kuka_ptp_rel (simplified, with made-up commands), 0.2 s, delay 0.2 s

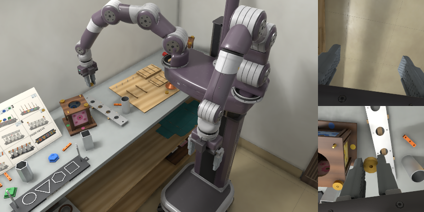R joints 63 50 27 67 -1 37 -150, 273 -612 215, -1 0 -100, -100 5 1, 22. L joints 3 11 33 106 0 30 -3, 390 207 332, 0 0 -100, 0 100 0, 94. Torso joints 905. Base. Camera 959 501 1108, -57 -50 -65, -66 75 -1

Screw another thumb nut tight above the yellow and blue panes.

R: PTP_REL {A1 -1.45, A2 3.62, A3 -2.61, A4 -4.26, A5 0.05, A6 3.18, A7 -2.97}
R: GRIP(0.2)
L: PTP_REL {A1 0.04, A2 -0.08, A3 0.03, A4 0.09, A5 0.02, A6 -0.05, A7 -0.05}
